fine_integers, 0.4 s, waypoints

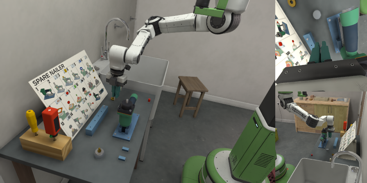R 746 171 148, 0 0 -100, -99 11 0, 8. Base. Camera 465 900 657, 19 -83 -52, -95 -29 11
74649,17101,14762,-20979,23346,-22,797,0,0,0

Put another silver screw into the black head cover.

66802,18931,19588,-19096,25018,50,0,2,-3,-3
